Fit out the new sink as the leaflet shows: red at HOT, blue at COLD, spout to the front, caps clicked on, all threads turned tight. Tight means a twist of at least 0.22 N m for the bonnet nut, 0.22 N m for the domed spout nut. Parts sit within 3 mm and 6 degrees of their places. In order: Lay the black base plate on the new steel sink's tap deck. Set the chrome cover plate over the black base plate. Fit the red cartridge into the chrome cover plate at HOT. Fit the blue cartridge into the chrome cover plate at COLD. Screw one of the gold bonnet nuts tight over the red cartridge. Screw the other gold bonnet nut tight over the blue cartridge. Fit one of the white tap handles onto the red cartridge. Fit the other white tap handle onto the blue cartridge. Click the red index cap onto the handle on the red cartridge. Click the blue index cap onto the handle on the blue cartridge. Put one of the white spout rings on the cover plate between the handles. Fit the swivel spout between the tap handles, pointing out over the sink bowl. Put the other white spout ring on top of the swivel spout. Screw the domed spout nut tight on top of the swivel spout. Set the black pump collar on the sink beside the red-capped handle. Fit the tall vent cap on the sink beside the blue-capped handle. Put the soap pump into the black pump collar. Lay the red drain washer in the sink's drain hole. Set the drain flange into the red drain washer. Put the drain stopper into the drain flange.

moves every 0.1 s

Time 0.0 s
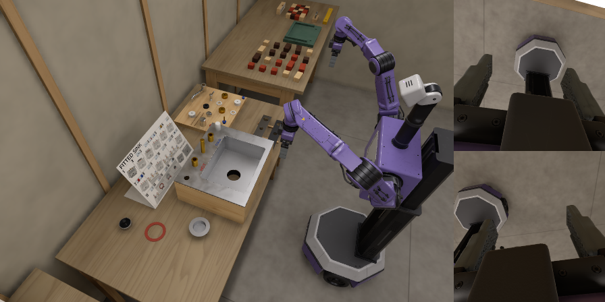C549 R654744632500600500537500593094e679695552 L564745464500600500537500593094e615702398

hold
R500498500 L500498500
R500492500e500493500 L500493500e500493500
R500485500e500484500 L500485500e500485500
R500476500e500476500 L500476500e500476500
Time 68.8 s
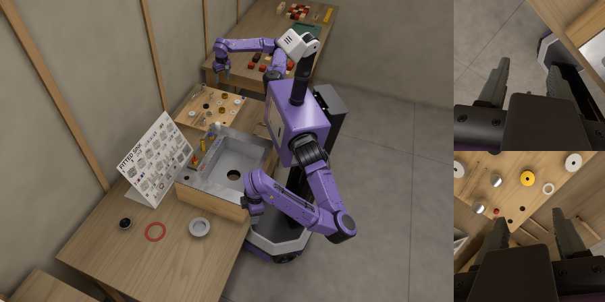C549 R492765613500600500587500550060e574718628 L523752386500600500480500598051e596735366

R499564500500492500500
R499567499500493500500
R500567499500494501500
R500567499500495501497
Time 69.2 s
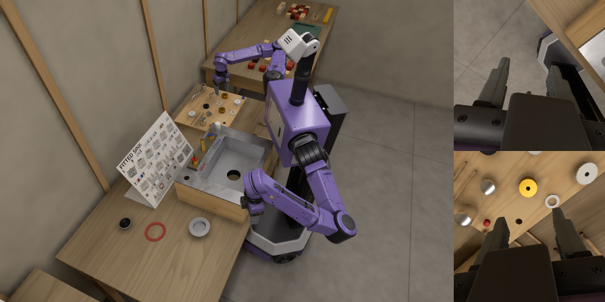C549 R492787613500600500582500557060e573722628 L523752386500600500480500598051e596735366

R500567500500496501500
R500565500500497500500e486505504
R500557500500498500500
R500545500
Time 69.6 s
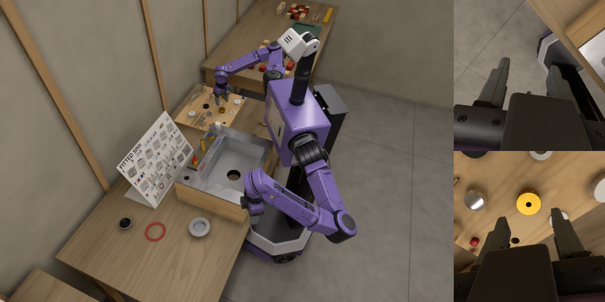C549 R491807613501600500580500560057e569724629 L523752386500600500480500598051e596735366

R500528500
hold
hold
hold
hold
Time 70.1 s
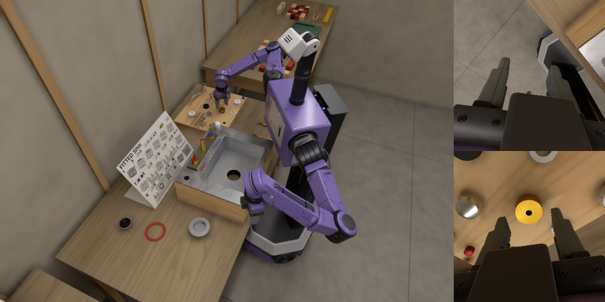C549 R492812613500600500580500560057e567725630 L523752386500600500480500598051e596735366

R500511500
R500521500
R499529501
R499528501
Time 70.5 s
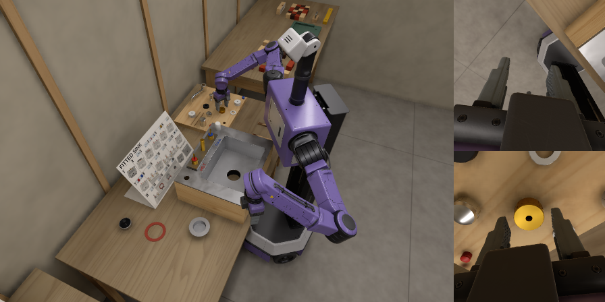C549 R491817613500600500580500560057e565726630 L523752386500600500480500598051e596735366

R499520500
R500511500
R500504500500500501500
hold
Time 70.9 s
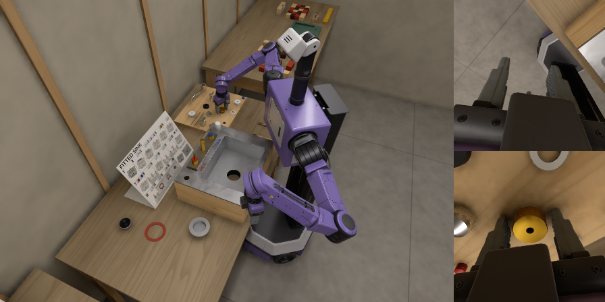C549 R491822613500600500580500560057e562726630 L523752386500600500480500598051e596735366

hold
R500500500500500500460
R500500500500500500460
R500500500500500500460
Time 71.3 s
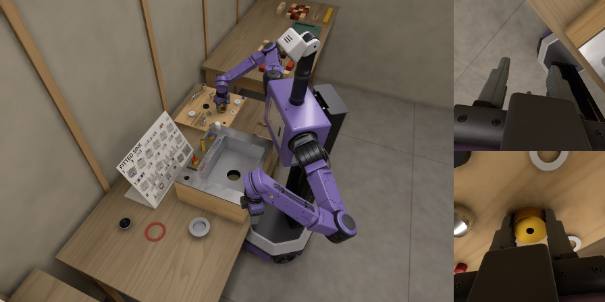C549 R491822613500600500580500560041e562726630 L523752386500600500480500598051e596735366

R500500500500500500490
R500497499500500500490
R499484497500499500490
R498469493
R496454483500498500500
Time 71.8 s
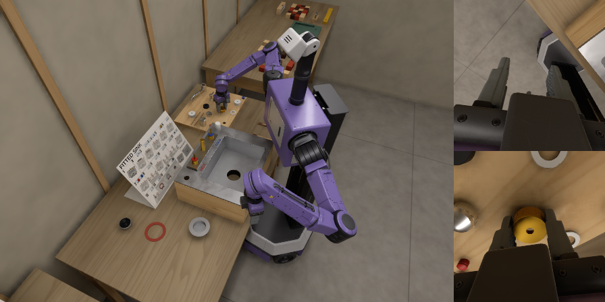C549 R491819612500600500580500560041e564726630 L523752386500600500480500598051e596735366

R494445472500497500500
R491444461500496500500
R489447453500495499500
R488452447500494499500
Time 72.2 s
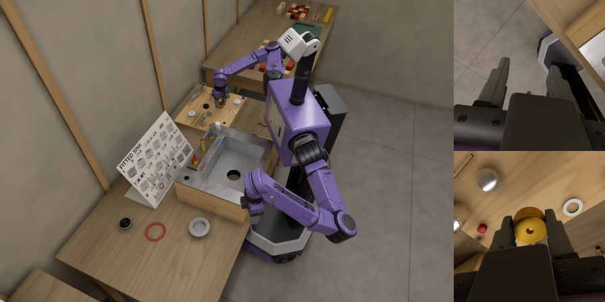C549 R489801602499600500578501563041e565725630 L523752386500600500480500598051e596735366

R487455443500494499500
R487458441500493500500
R486461439500493500500
R486463438500493500500
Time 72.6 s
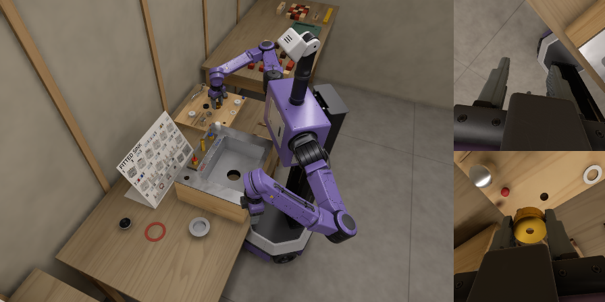C549 R485788583500600501573500568041e554725630 L523752386500600500480500598051e596735366

R485465437500493500500
R485467436499493500500
R485468435499493500500e435498483
R485469435499493500500e433498476
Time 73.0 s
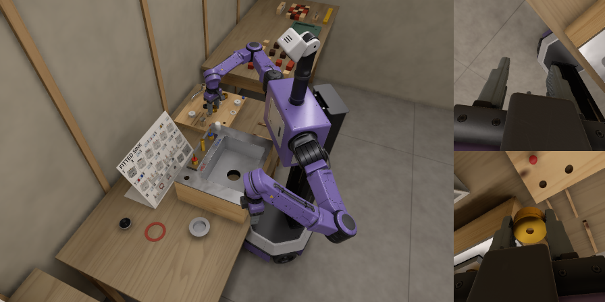C549 R480777563500600500567500574041e534725627 L523752386500600500480500598051e596735366

R485470435500493500500
R485471434500493500500
R485472434499493500500
R485473433499492500500
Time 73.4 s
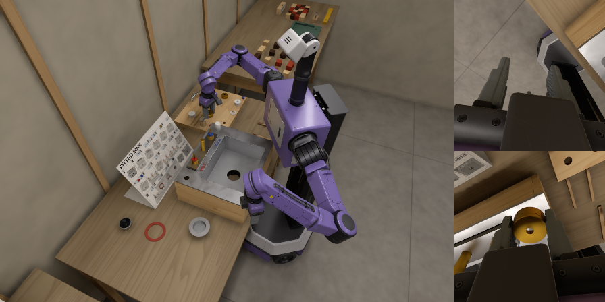C549 R475767542500600501562499579041e513723616 L523752386500600500480500598051e595735366

R485474433499492500500
R485475433499492501500e452489445
R484476433499493501500
R484477432499493501500
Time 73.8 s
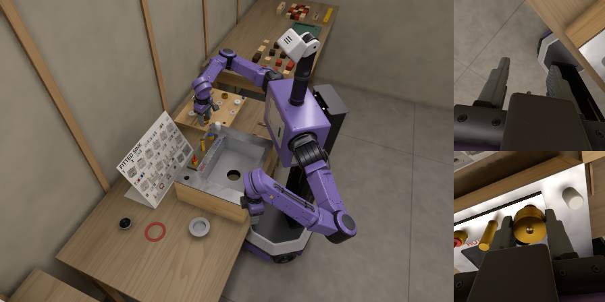C549 R471759520500600500554500584041e497719599 L523752386500600500480500598051e596735366

R484479432500492500500
R484482431500492500500
R483486430499492501500
R483493431499492501500
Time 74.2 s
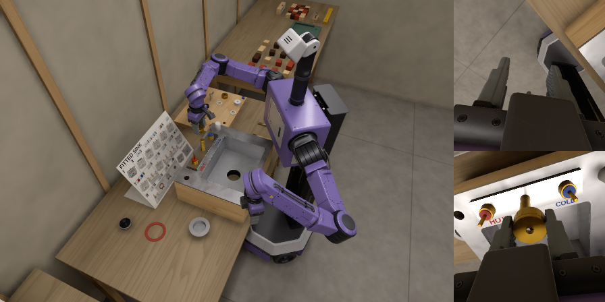C549 R466753498501600501547499588041e488713577 L523752386500600500480500598051e596735366

R483500434499493501500
R486511445499494501500e493506447
R489522459499495501500
R493530475
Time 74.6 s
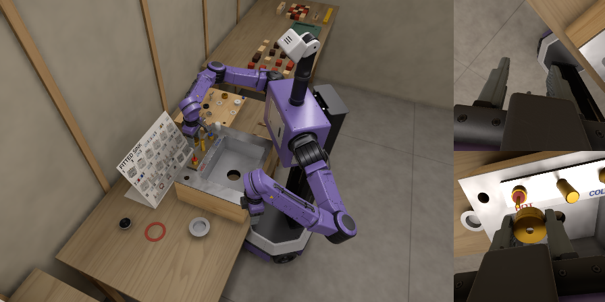C549 R462755479501600501541499591041e485713558 L523752386500600500480500598051e596735366

R495532488
R497524496
R498514500
hold
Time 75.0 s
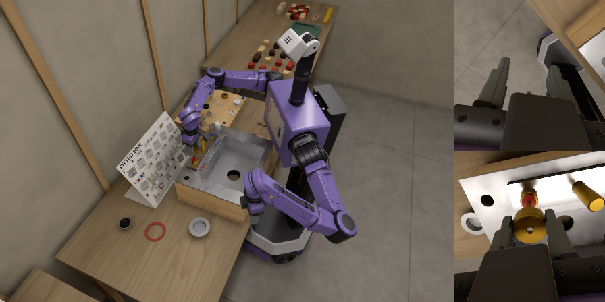C549 R461763476500600500539500592041e485718556 L523752386500600500480500598051e596735366

hold
hold
hold
R500502501
R500504501
